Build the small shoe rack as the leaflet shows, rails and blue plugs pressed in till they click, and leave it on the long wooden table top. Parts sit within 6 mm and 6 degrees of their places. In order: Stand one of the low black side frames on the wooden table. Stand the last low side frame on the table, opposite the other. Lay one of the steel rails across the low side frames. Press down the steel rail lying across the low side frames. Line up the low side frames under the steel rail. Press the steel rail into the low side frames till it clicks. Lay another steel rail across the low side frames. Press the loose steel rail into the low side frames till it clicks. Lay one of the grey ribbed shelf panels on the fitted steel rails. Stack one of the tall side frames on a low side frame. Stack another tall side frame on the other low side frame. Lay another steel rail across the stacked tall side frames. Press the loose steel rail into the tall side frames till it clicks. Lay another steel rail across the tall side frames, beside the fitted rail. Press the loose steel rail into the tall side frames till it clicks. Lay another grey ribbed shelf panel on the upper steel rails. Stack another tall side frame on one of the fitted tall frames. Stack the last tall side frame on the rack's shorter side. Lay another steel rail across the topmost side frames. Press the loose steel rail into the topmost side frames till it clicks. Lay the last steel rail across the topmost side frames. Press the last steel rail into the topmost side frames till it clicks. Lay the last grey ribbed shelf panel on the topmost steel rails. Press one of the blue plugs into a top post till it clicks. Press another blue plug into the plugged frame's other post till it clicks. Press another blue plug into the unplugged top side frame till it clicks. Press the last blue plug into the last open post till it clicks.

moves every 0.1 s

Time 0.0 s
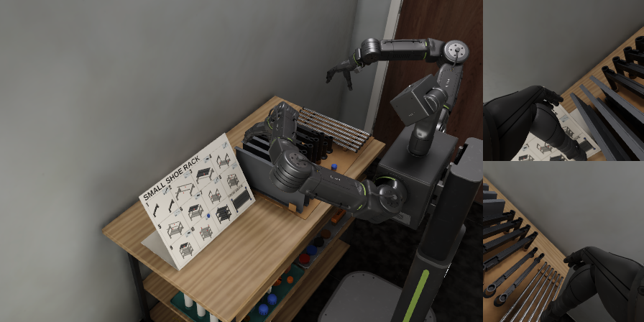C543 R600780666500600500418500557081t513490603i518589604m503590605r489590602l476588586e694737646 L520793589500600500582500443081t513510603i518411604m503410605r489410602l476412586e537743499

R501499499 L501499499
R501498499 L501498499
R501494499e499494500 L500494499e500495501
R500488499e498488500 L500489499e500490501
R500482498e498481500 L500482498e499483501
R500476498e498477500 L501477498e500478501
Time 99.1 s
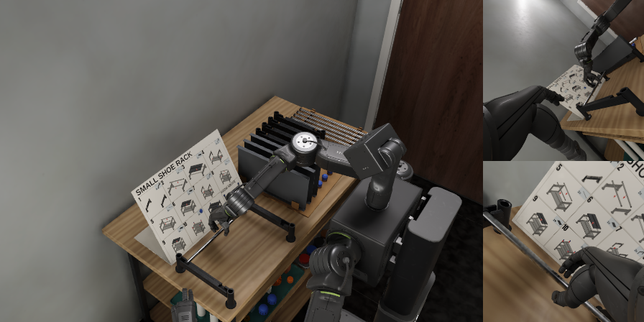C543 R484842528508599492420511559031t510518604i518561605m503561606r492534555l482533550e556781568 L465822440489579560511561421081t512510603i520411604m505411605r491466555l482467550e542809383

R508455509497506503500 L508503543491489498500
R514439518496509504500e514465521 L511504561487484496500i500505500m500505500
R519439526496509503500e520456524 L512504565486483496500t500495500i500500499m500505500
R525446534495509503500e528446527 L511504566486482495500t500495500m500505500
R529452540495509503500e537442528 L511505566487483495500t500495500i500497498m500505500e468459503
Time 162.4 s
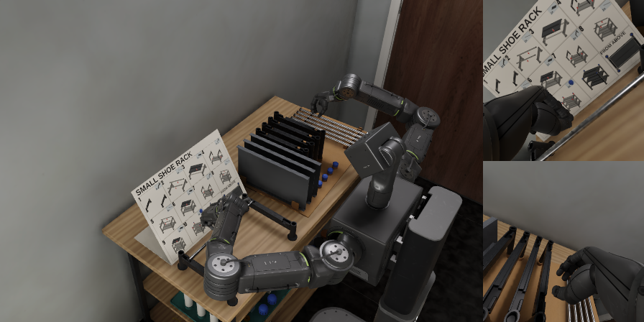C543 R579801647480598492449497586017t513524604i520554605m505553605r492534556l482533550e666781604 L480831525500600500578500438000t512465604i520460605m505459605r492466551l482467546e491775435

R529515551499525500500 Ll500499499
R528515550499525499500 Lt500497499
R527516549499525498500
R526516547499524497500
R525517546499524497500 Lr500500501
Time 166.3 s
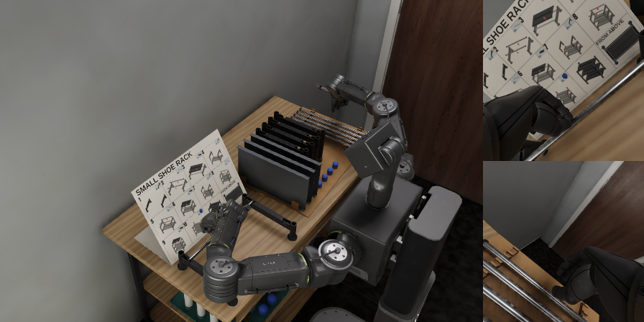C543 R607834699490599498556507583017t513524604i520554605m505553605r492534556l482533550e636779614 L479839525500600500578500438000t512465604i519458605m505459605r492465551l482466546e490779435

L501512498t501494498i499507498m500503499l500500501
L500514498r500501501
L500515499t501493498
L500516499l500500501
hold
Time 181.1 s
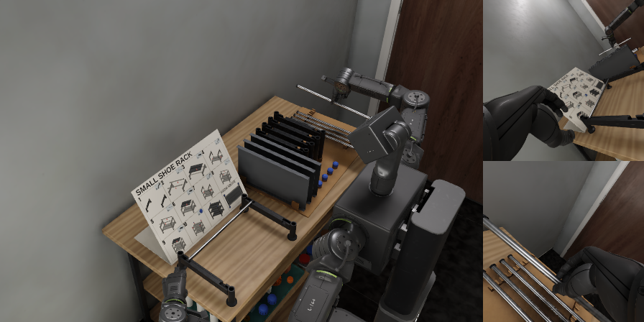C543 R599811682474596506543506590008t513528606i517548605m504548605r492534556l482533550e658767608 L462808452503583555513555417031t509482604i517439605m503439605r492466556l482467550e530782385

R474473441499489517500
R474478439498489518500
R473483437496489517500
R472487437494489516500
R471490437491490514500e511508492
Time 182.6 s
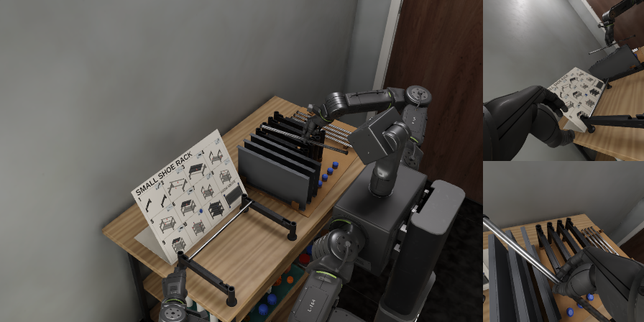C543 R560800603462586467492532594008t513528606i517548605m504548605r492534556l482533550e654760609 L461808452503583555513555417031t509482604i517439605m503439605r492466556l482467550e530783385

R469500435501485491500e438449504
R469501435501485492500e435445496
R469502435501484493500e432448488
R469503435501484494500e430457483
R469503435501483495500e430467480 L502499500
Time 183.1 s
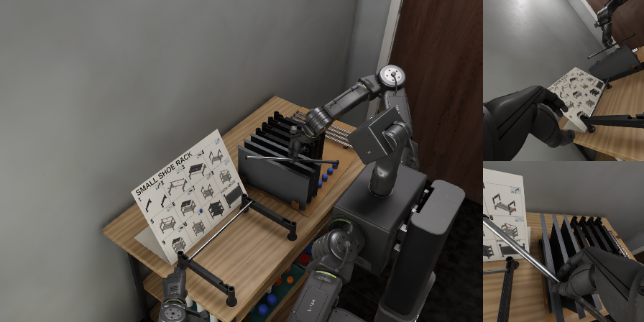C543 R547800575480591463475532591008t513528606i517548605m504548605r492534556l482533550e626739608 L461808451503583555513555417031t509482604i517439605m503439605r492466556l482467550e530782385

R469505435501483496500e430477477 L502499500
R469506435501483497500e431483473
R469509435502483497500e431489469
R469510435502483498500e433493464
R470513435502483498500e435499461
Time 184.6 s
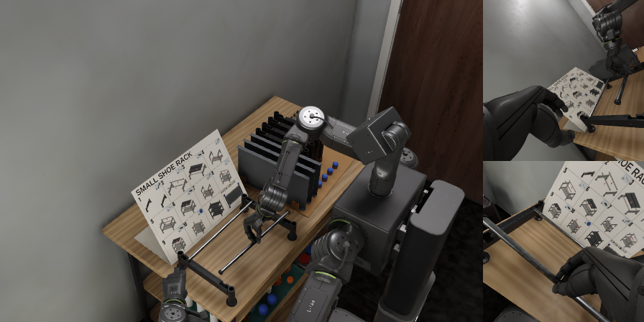C543 R514830509516595473424530558008t513528606i517548605m504548605r492534556l482533550e559759571 L461808452503583555513555417031t509482604i517439605m503439605r492466556l482467550e531782385

hold
hold
hold
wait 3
R502500501
hold
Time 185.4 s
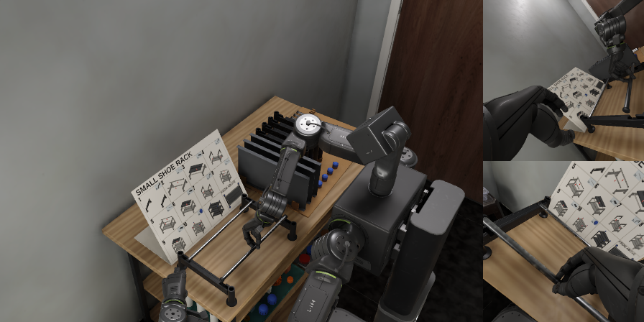C543 R514834508517595474423529556008t513528606i517548605m504548605r492534556l482533550e558765572 L462808451503583555513555417031t509482604i517439605m503439605r492466556l482467550e531782385

hold
hold
R502504501500499500500
R502508502e500511501
R502511502e500518502
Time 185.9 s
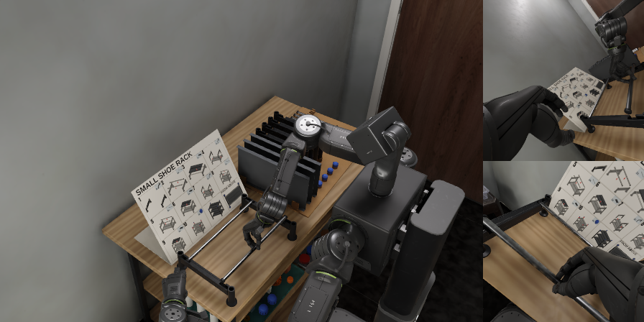C543 R514836508517595474422529555008t513528606i517548605m504548605r492534556l482533550e558766572 L462808451503583555513555417031t509482604i517439605m503439605r492466556l482467550e531782385

R501510501e500520502
R501508500e500516500
R502507500e500515500
R502506500e500516499
R501506500e501515501
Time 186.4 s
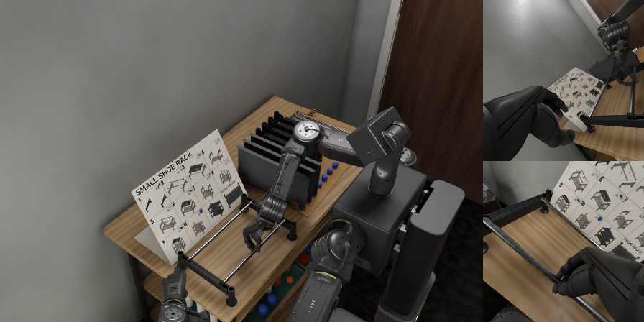C543 R514840508517595474422529556008t513528606i517548605m504548605r492534556l482533550e559773573 L462808451503583555513555417031t509482604i517439605m503439605r492466556l482467550e531783385

R501505500e500511499
R501505500500500500500e500508499
hold
hold
hold
hold
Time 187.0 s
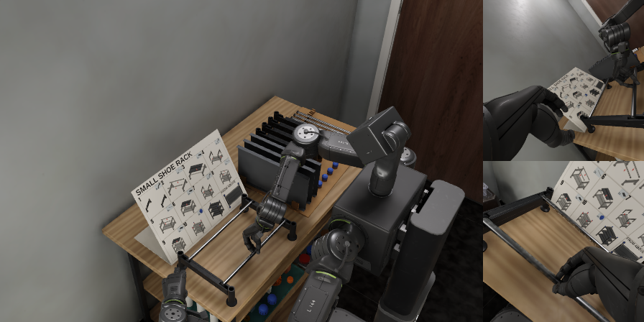C543 R514841508518595474422530555008t513528606i517548605m504548605r492534556l482533550e559776573 L462808451503583555513555417031t509482604i517439605m503439605r492466556l482467550e531782385

Rt498486499i500509499m500510499
Rt498481498i499509500m501509499
Rt499481497i498509499m501509498
Rt499488498i499511500m500510500
Rt500501499i501506500m499506501
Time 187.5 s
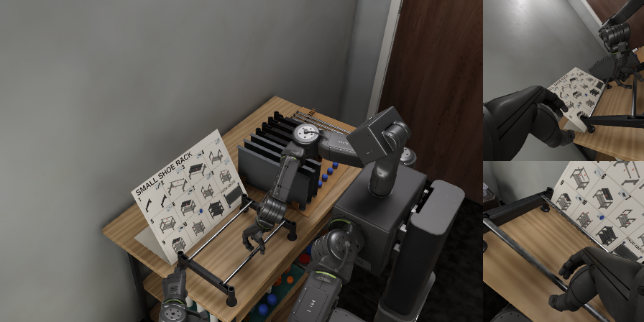C543 R514841508518595474422530555036t511509604i516558604m504558603r492534556l482533550e559776573 L462808451503583555513555417031t509482604i517439605m503439605r492466556l482467550e531782385

Rt500507501i502503501m499503502
Rt500508501
hold
Rt500503500
hold
hold
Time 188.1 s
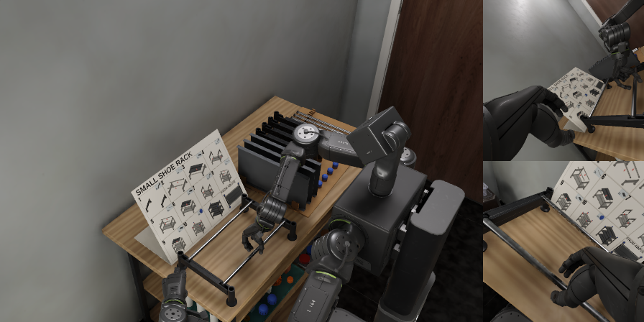C543 R514841508518595474422530555032t511517604i518561605m503561605r492534556l482533550e559776573 L462808451503583555513555417031t509482604i517439605m503439605r492466556l482467550e531782385

R502483500t501505500i502496500m502495500
R502469501501500500500
R504470504503500501500t501505500i502496500m501495500e500475501 Le499499500
R507483507505501501500t501504500i500496500m500495500e500475500
R510495510506501501500t501504500i500496500m500495500e500479499
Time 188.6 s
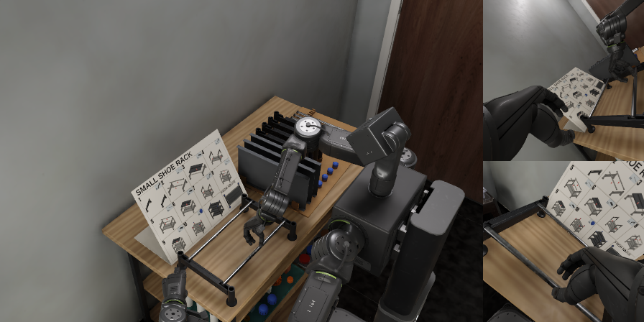C543 R515833510516596477422527557020t512523604i520556605m505555605r492534556l482533550e559769574 L462808451503583555513555417031t509482604i517439605m503439605r492466556l482467550e531782385

R510500511506501501500t501504500i500496500m500495500e500482498
R510504511507501501500t500504500i500496500m500495500e499486496
R510506511507501501500t500504500i500496500m500495500e499488496
R511508511507501501500t500504500i500495500m500495500e499490496
R510508510507501502500t500505500i500495500m500495500e498491494
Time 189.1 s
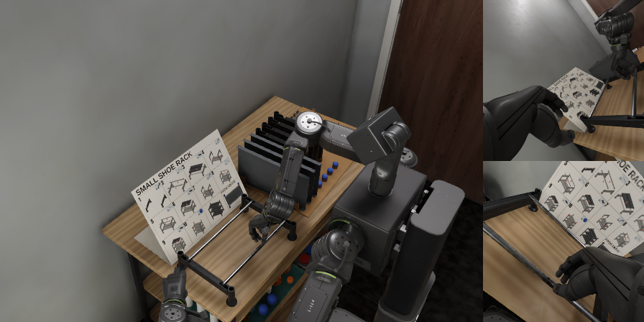C543 R519835515515598486423520560007t513529605i520550605m505547605r492534556l482533550e559763573 L462808451503583555513555417031t509482604i517439605m503439605r492466556l482467550e531782385

R508509507t500505500i500495500m500495500
R504510504t500505500i500495500m500495500
R502511502t500505500i500495500
R501512501t500502500i500498500m500499500
R502511500t501513495i498494497m500495497r500500499l500500499
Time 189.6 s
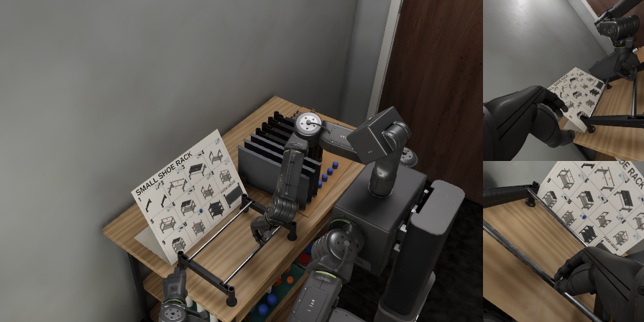C543 R520839516513599490423517561000t513533605i520543605m505540603r492534556l482533550e559763572 L462808451503583555513555417031t509482604i517439605m503439605r492466556l482467550e531782385

R503512500t503528486i496487494m499489494r500500497l500500498
R503513500t503527487e499512500
R502514500t502522490i500493497m499492497l500500498e499513500
R503514500t502516494i503496499m500495499r500500498l500500498e499515500
Rt502509497i503499500m500499501r500501499l500501499e499511500
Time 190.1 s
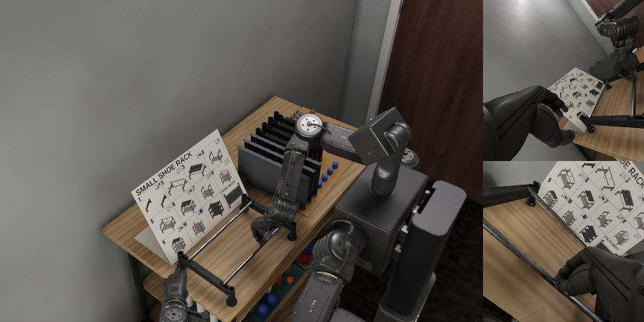C543 R520839516513599490423517561000t513534605i519542605m505537602r492533552l482533547e559765572 L462808451503583556513555417031t509482604i517439605m503439605r492466556l482467550e530782385

R502514501i501498499m500500501 Le499504501
Rl500500501
hold
Rt501510497r500500501
hold
R503509500t501508498i499500500m500503502
R503501500t501501499i501506501m501510503r500500501l500500501e499495497
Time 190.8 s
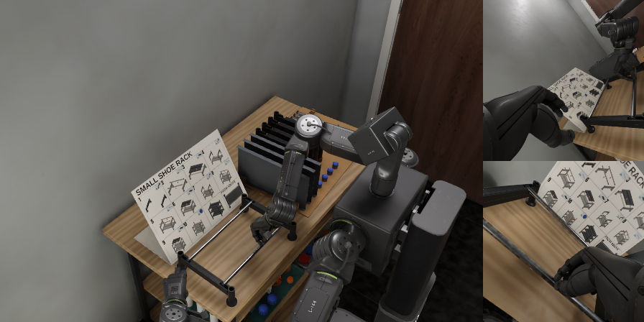C543 R520839516513599490423517561000t512533605i520542604m504536602r492534553l482533548e559766573 L462808451503583555513555417031t509482604i517439605m503439605r492466556l482467550e530783385

R506498504499500500500t500493500i501512501m501517503r500500502
R511497510498500501500t500489500i501513501m501517503l500500501
R515498515497501503500t499487500i500510500m501519503l500500501e510485516
R519498517496501503500t500492500m500508501r500500501e511478514 L503498500500500500500
R520499518496500503500t500497500m500503500e512474513
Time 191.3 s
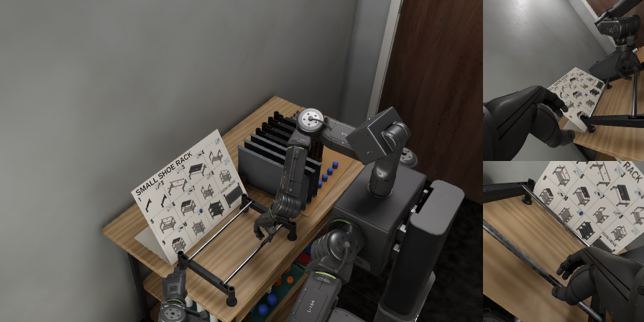C543 R524839520511598486423517561022t512522604i520556605m505557605r492534555l482533549e561761577 L461808452503583555513555417031t509482604i517439605m503439605r492466556l482467550e531783385

R519499518496500503500m500499500l501500501e512477511
R516501515497500502500t500501500e510482509
R510505510e505492505 L501500501
R505507504
R502507501
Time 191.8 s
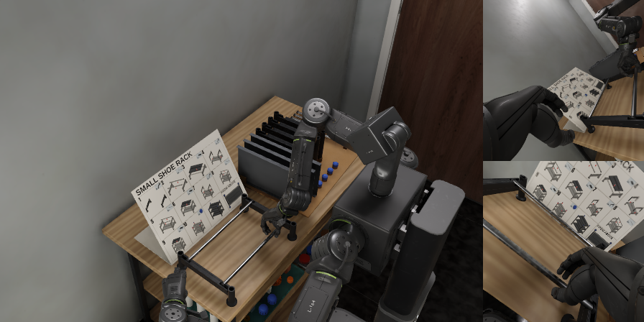C543 R529840525508598483422518561022t513522604i520556605m505556605r492534555l483533550e565754580 L462808451503583555513555417031t509482604i517439605m503439605r492466556l482467550e531783385

R501505500
hold
hold
hold
Rt501506500i498494500m498494500
Rt501511500
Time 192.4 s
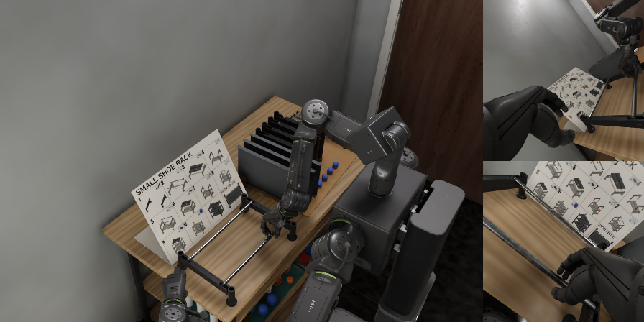C543 R529841525509598483422518561020t513523604i520556605m505555605r492534555l483533550e565755580 L462808451503583555513555417031t509482604i517439605m503439605r492466556l482467550e531783385

hold
Rt500506500i499497500
Rt500506500i499497500m500498500
Rt500509499i499496500m500496500
Rt500511497i499494499m500495499
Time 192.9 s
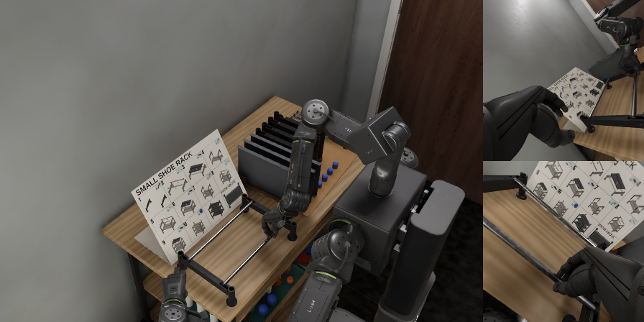C543 R529841525509598483422518561009t513530606i518551606m503551606r492534555l483533550e565755580 L462808451503583555513555417031t509482604i517439605m503439605r492466556l482467550e531783385

Rt500514495i499493498m500494498
Rt500514494i499492497m500494497
Rt499513494i500493497m500493496
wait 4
R502498500
hold
R501497500
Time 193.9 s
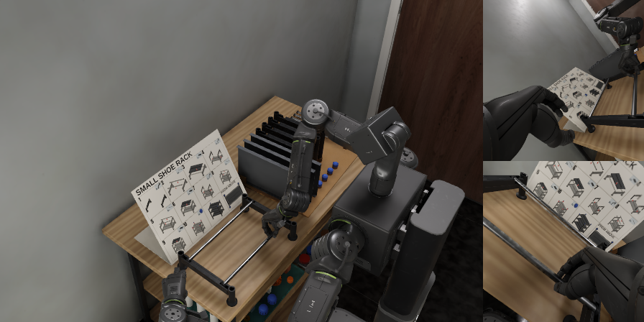C543 R529841525509598483422518561007t512531604i517550605m503550605r492534555l483533550e565755580 L462808451503583555513555417031t509482604i517439605m503439605r492466556l482467550e531783385

R501497500
hold
hold
hold
R501501500
R501502500
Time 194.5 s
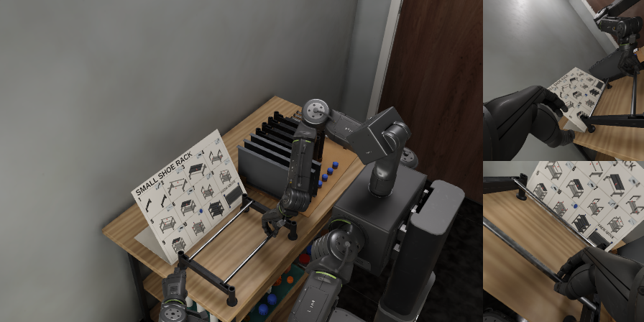C543 R529841525509598483422518561007t512531604i517551605m503550605r492534555l483533550e565755580 L462808451503583555513555417031t509482604i517439605m503439605r492466556l482467550e531783385

R502504500
R502504501
R502503501
hold
hold
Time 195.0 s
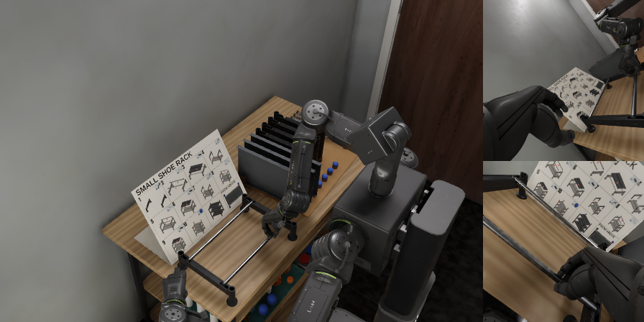C543 R529842525509598483422517561007t512530604i517550605m503550605r492534555l483533550e565756580 L462808451503583555513555417031t509482604i517439605m503439605r492466556l482467550e531783385

hold
Rt496486500i500509500m500511500
Rt496481498i499509499m500509498
R501501500t497482498i498509499m501509498
Rt498488498i500509500m500508500
Rt500499501i501504501m500504502
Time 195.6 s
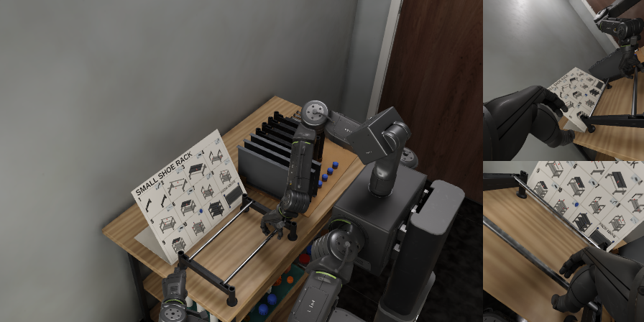C543 R529842525509598483422518561037t508512603i516561605m503561603r492534555l483533550e564756580 L462808451503583555513555417031t509482604i517439605m503439605r492466556l482467550e531783385

Rt500504501m500501502
Rt500506501i501499500
Ri500499500
Ri500499500
hold
Rt500501500
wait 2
R501498500 L502497500
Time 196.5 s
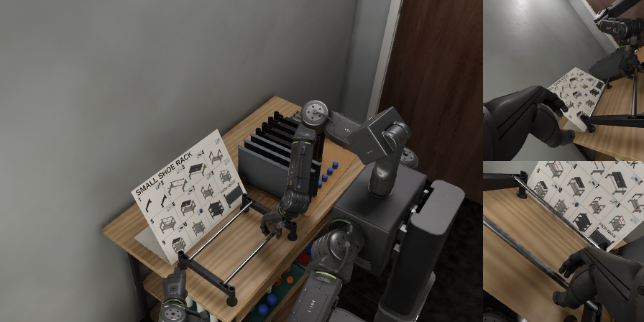C543 R529842525509598483422518561030t508518604i517561605m503561605r492534555l483533550e564756580 L462808451503583555513555417031t509482604i517439605m503439605r492466556l482467550e531783385

R501494500e500493499 L502493500e499492500
R501487500e500486499 L502486500e499486500
R502479500e500479500 L501478501e498480501
R502472501e500474500 L501471501e499476501
R502467501e501470501 L502467500e499472501
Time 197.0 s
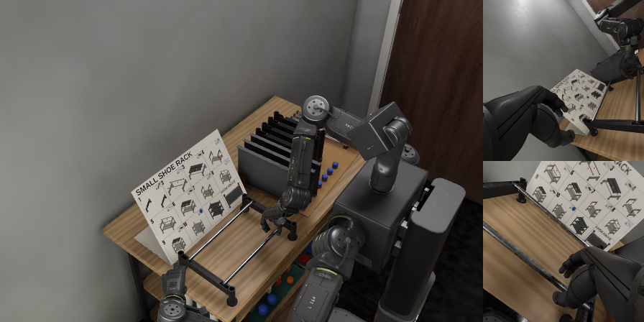C543 R529836525509598483422518561030t508518604i517561605m503561605r492534555l483533550e565750580 L461802451503583555513555417031t509482604i517439605m503439605r492466556l482467550e531777385

R501467501e501470500 L502467500e499470500
R501471500e500473500 L502471500e499472500
R501474500e499475499 L501473500e499474501
R501475500e499474499 L501473500e499473501
R502474500e499474499 L502473500e499472500
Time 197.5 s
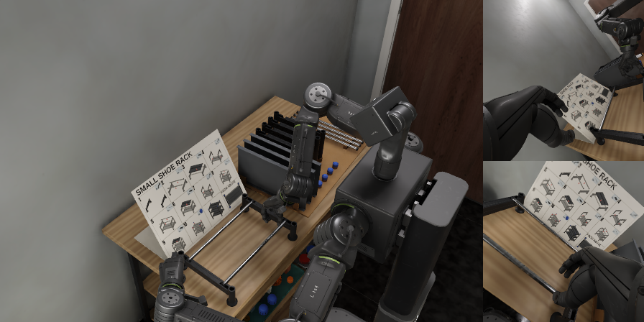C543 R529824525509598483422518561030t508518604i517561605m503561605r492534555l483533550e565738580 L461789451503583555513555417031t509482604i517439605m503439605r492466556l482467550e531766385

R502473500e500474499 L502473501e499473500
R502476500e500477500 L502476501e499476501
R501477500e499477500 L502476501e499476501
R501475500e499475500 L502474500e499474501
R501472500e499473499 L501472500e499472501
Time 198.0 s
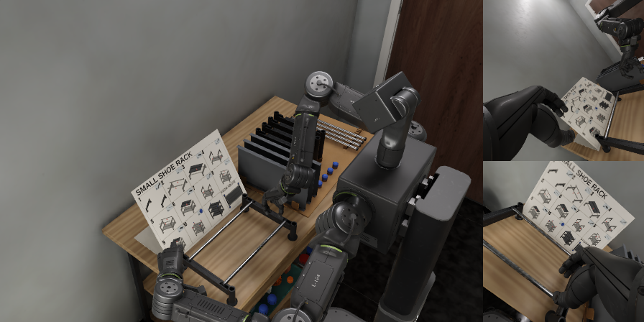C543 R529813525509598483422518561030t508518604i517561605m503561605r492534555l483533550e565728580 L462779452503583555513555417031t509482604i517439605m503439605r492466556l482467550e531755385

R502471500e500471500 L502471500e499471500
R502473501e500474500 L502473500e499473500
R502478501e499478499 L502478500e499474500
R501486501e498484499 L502485501e498480501
R501493500
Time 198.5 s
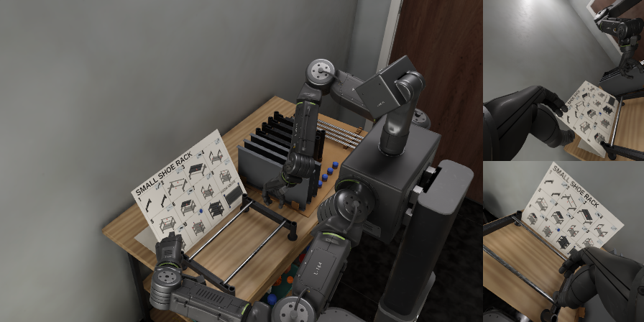C543 R529803525509598483422518561030t508518604i517561605m503561605r492534555l483533550e565717580 L462769451503583555513555417031t509482604i517439605m503439605r492466556l482467550e531744385

L501497500
hold
hold
hold
hold
B500503500
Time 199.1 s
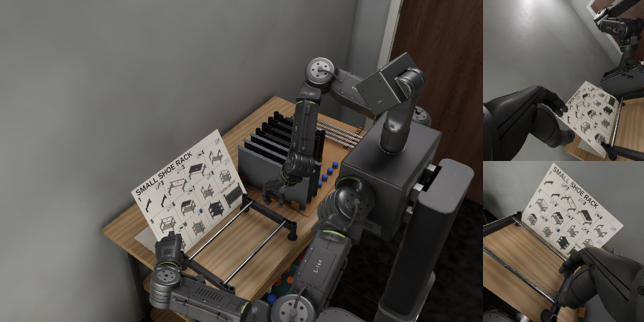C543 R529803525509598483422518561030t508518604i517561605m503561605r492534555l483533550e564716580 L461769451503583555513555417031t509482604i517439605m503439605r492466556l482467550e531743385

B499512501
B497522501
B496526501
B497520501
hold
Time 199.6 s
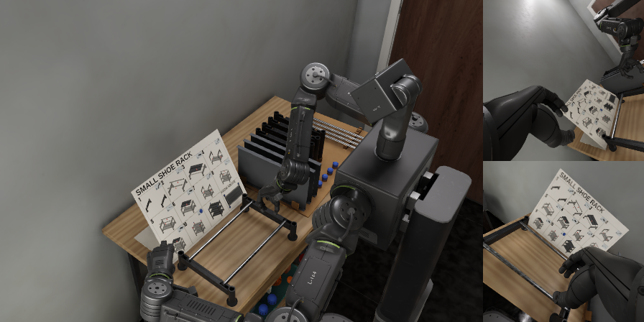C543 R524803516509598483422518560030t508518604i517561605m503561605r492534555l483533550e560716571 L457769442503583556514555418031t509482604i517439605m503439605r492466556l482467550e527743377

hold
hold
hold
hold
hold
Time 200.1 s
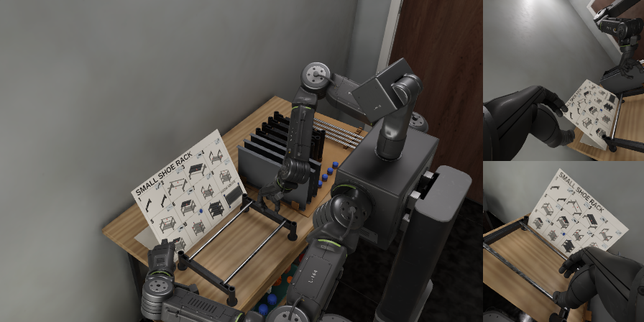C543 R525803518509598482422518560030t508518604i517561605m503561605r492534555l483533550e560716571 L458768444503583555513554417031t509482604i517439605m503439605r492466556l482467550e527743376

hold
hold
hold
R506498516494505499500t504501501i502499500m502499500 L512503522499503501500t503499501i502502500m502502500
R509496529488510498500t504504501i502496500m502496500 L521509540498506501500t504497500
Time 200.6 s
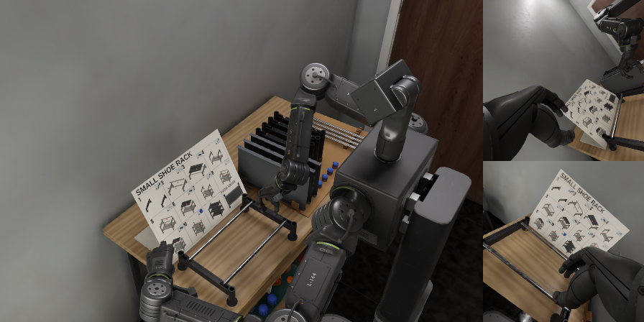C543 R525803517509598482423518561030t509518604i518561605m504561605r492534555l483533550e560716572 L458769444503583555513555417030t509482604i518439605m504439605r492466556l482467550e526743376

R511495540483513497500i502496500 L528514555497508501500t504485497i501507498m501507498r500500498l500500498
R513494544481514497500t502505500i501496500m501496500e549501550 L531514560497508501500t502497500i501502500m501501500r499500500l499500500
R513494544481514496500t501505499i500498500m500498500 L532514561498508501500t501489498i500506499m500505499r500500498l500500499
R513494543481515496500t502515496i499494499m500494498r500500498l500500498 L532514560498508501500t500507502i501498501m500498501r500500501l500500501
R513495542481515496500t500503499i500499500m500499500r499500500l500499500 L531514559498509501500m500498501
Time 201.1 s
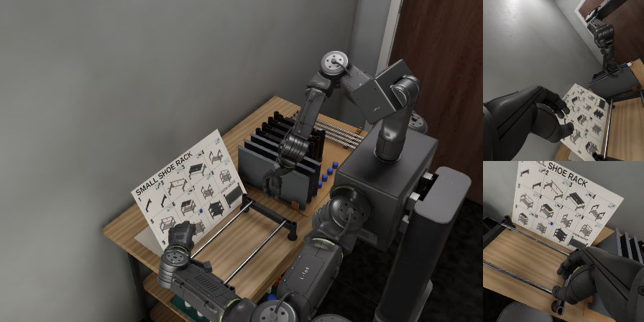C543 R529800534507589455438539568016t513527604i519555605m505555605r492534555l483533550e580717592 L469775468508585551502551414015t513472603i520445605m505444604r492466554l482467549e520740379

R513495542481515496500t501509498i500495499m500495499r500500499l500500499 L531514559497509501500t499508501
R513495543481515497500t499492502i501502500m500502501r500500501l500500501 L531514560497509502500
R513495544481514497500e554506521 L532515560497508502500
R513495543481514497500i500503501 L532515560498508502500
R513495543482514496500 L532515560498508502500
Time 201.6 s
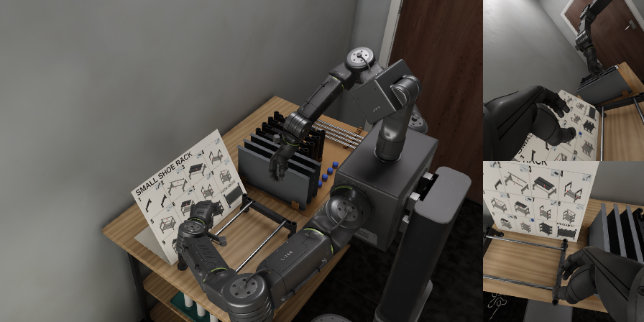C543 R534798551499572431455561565018t512524604i520555605m505555605r492534555l482533550e604721604 L482782493513588546490547412026t512480604i520442605m505441605r492466556l482467550e505731391

R513495542482515496500t500499500 L531514560498508502500
R513496542481515496500e529509504 L531514560498508502500e468521545
R514496542481515497500e539514504 L531514560498508502500e472528547
R514496541481514497500 L532515561499508502500e473526553
R514495541482514497500 L531515562499508502500
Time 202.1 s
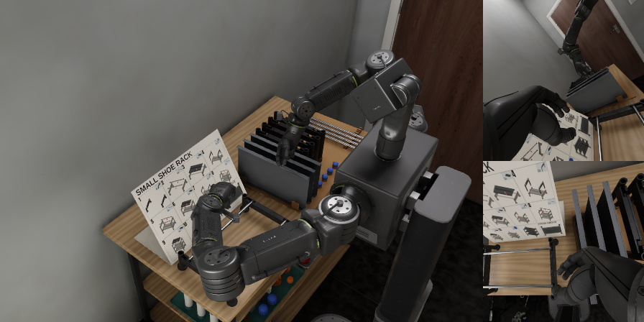C543 R539796569485552416472580554019t512524604i520556605m505555605r492534555l482533550e622726606 L495788518516590541478544413026t512480604i520442605m505441605r492466556l482467550e491735411

R514495541481514496500 L532514561499508502500
R513495541481515496500 L531514560498508502500
R514496540481515496500 L531514560498508502500
R514496540482515497500 L531514560498508503500e492502574
R514496539482514497500 L531514560499508503500e498503573
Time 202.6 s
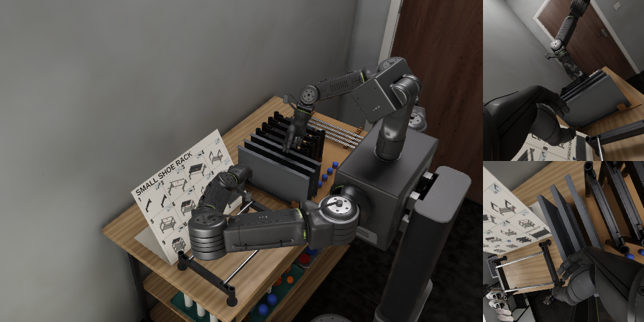C543 R544793586468528409486593534019t512524604i520556605m505555605r492534555l482533550e632732606 L508795543519591536467540415026t512480604i520442605m505441605r492466556l482467550e484737440

R513495539482514497500 L531514560499508503500
R513495539481514496500 L531514559499508503500
R513496539481515496500 L531515559499508503500
R513495537482514497500 L531515559499508503500e522518567
R511496532484513497500 L530514559499508503500e528522566
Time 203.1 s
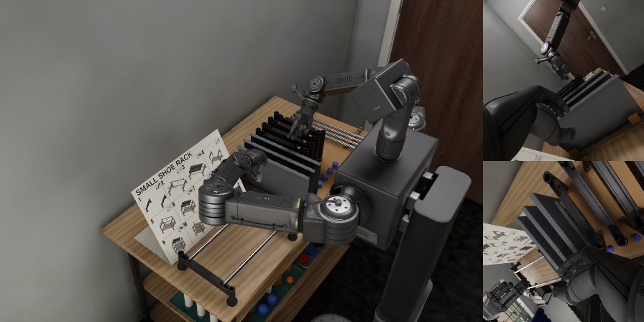C543 R549791604450506414496600509019t512524604i520556605m505555605r492534555l482533550e635736605 L520802569519593531455537419026t512480604i520442605m505441605r492466556l482467550e488741469

R509496525487510498500 L530513557499508503500e533525561
R505497515492506498500 L526512550499507502500
R503498506496503499500 L522510540500505502500
R501498500 L514506524500503501500
L507502511
